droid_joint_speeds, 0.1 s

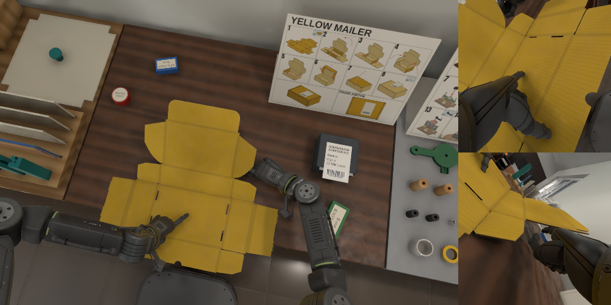R joints 42 36 -58 57 129 -42 -107, 604 -177 808, 39 30 -87, 21 89 40, 0, tips 36 68 75, 20 116 86, 5 30 61, -7 28 54, -17 29 51. L joints 60 36 -107 118 29 -65 73, 351 58 785, -24 10 -97, -87 42 26, 66, tips 11 1 104, 23 -124 77, 4 -30 61, -8 -28 54, -17 -29 51. Torso joints 760. Base. Camera 342 -141 1830, 28 6 -96, 20 -98 0

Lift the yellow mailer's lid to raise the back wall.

[-0.08, 0.15, 0.07, 0.34, -0.07, 0.00, -0.27, 1.00, 0.000, 0.000, 0.000, 0.022, 0.022, -0.035, 0.000, 0.000, 0.000, 0.000, 0.000, 0.000, 0.000, 0.000, 0.000, -0.02, -0.01, 0.00, -0.03, -0.02, 0.02, 0.00, 0.37, 0.000, 0.000, 0.000, 0.000, 0.000, 0.000, 0.000, 0.000, 0.000, 0.000, 0.000, 0.000, 0.000, 0.000, 0.000, 0.000, 0.000, 0.000, 0.00]
